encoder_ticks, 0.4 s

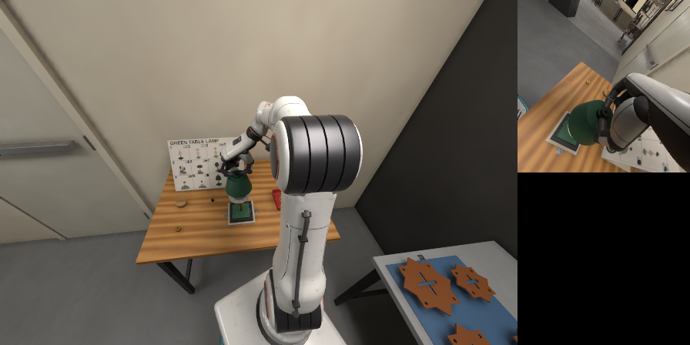R joints 24 8 105 14 87 -132, 533 -66 275, 1 1 -100, 37 93 1, 13, tips 24 42 155, 26 88 156, 9 64 89, -14 61 79, -31 60 72. Torso joints 485. Camera 14 115 797, 64 -36 -68, -49 -87 0
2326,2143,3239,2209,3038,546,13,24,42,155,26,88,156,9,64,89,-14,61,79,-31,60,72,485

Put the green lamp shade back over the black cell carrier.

2327,2144,3246,2215,3029,542,0,26,56,149,28,75,150,9,64,89,-14,61,79,-31,60,72,485
